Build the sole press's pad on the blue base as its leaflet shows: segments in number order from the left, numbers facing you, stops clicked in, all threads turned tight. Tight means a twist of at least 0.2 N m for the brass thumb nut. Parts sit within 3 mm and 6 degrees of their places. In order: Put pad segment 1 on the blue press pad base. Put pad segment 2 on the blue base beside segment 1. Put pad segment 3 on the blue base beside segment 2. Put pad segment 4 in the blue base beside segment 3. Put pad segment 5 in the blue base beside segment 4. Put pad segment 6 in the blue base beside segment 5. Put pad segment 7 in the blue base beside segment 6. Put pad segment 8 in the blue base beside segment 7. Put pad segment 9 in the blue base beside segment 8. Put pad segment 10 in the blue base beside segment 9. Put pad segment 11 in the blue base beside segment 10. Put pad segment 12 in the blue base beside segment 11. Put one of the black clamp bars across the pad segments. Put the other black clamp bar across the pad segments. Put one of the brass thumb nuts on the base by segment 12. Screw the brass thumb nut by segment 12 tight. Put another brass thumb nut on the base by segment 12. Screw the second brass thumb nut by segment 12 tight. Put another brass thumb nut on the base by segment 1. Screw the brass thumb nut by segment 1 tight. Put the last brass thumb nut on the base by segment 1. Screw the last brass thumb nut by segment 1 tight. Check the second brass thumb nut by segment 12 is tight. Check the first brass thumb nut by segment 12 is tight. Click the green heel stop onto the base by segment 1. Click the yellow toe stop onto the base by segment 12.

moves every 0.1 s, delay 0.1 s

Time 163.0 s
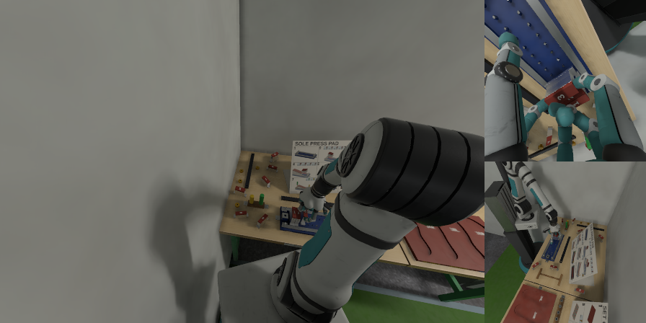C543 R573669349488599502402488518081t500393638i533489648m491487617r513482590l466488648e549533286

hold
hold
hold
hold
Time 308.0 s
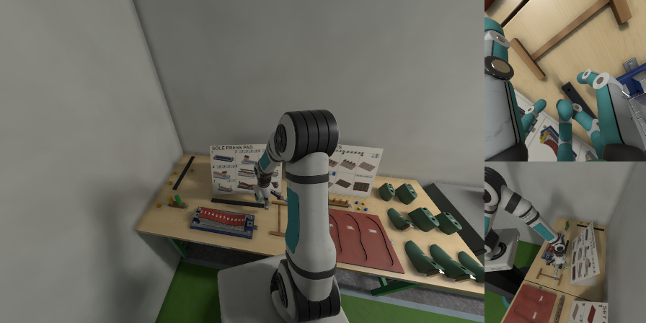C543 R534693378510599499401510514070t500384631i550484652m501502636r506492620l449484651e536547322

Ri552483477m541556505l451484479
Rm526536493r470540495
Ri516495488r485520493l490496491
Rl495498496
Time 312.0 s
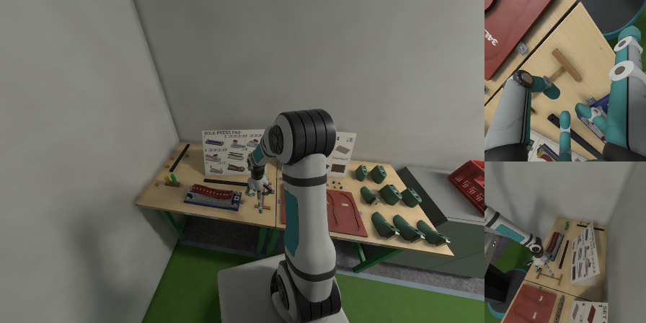C543 R523686386509600499405509531032t500475630i607465635m514519630r486518630l392465634e533546320

R453499530503532502500i506498494
R454498529503534503500
R454499529503536503500
R455499529503536503500m500501500
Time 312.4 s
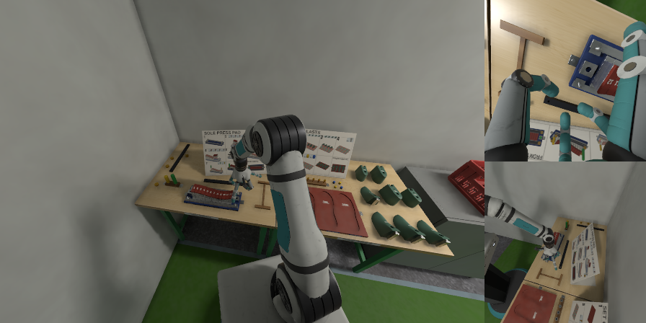C543 R502686399506600499432505573042t500471632i612464630m517523633r483524633l388463629e524553327

R455499530502536503500
R454499530502535503500
R453500530502533502500
R456502529501528502500
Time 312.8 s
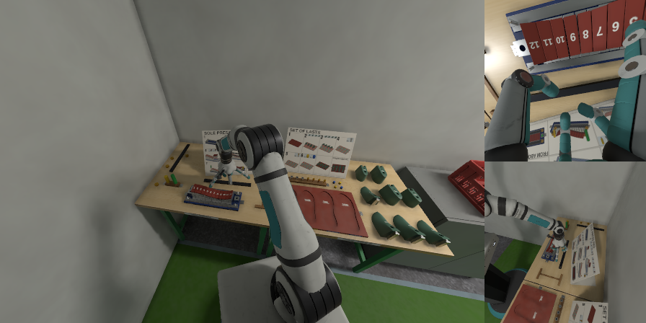C543 R481686413503600499479501598043t500471632i613464629m517524633r483524633l387463629e515564335

R461505526501523502500
R473508518501516502500
R485511510501509502500
R494508504501504501500
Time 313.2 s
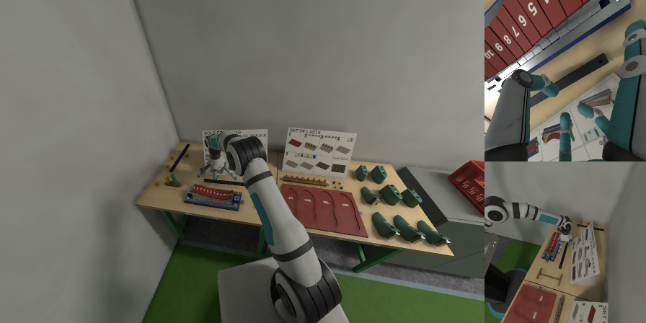C543 R466689422501600499510501599043t500471632i613464629m517524633r483524633l387463629e508578342

hold
hold
hold
hold
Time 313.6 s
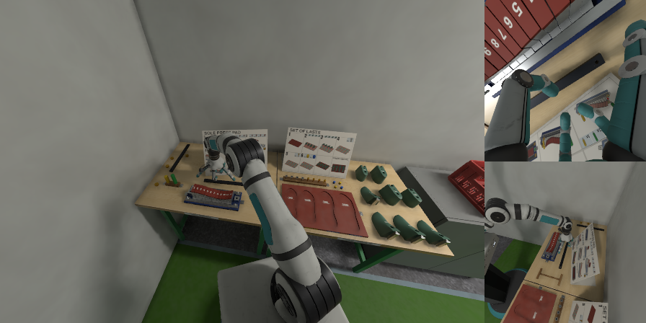C543 R465690423501600500512500599043t500471632i613464629m517524633r483524633l387463629e506581343

R511508498
R520517497
R524520496
R524519496
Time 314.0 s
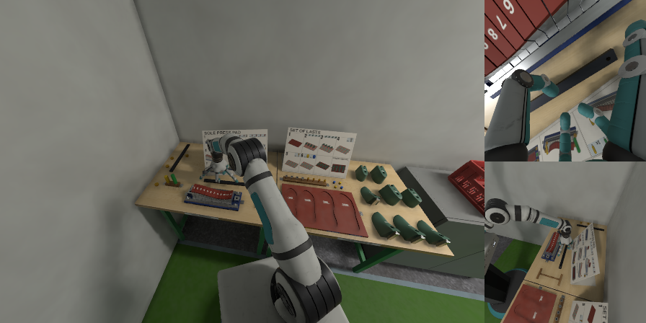C543 R470696422500600500512500599043t500471632i613464629m517524633r483524633l387463629e508581343

R523519496
R522520496500501500500
R514518497
R505515499
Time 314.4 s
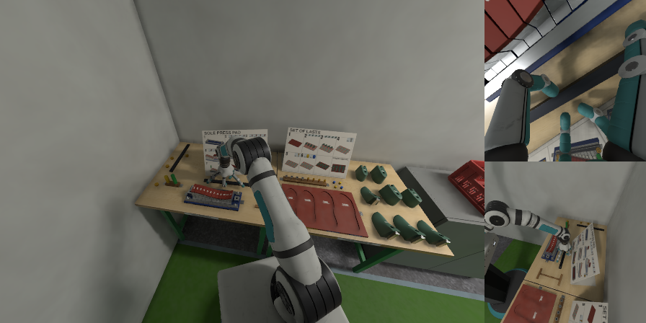C543 R479705421500600500513500599043t500471632i613464629m517524633r483524633l387463629e511581345

R501509499
hold
hold
Rt500502500m499499500r501499500
Rt500506500m497496500r503496500
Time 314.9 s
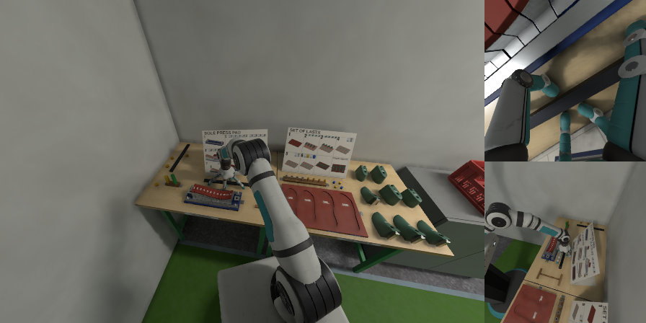C543 R479708421500600500513500599043t500471632i613464629m517524632r483524633l387463629e511583346

Rt500509500m495493500r505493500
Rt500511500m494491500r506491500
R501501500t500511500m493490500r507490500
R501502500t500502499i500500501m499498499r501498499
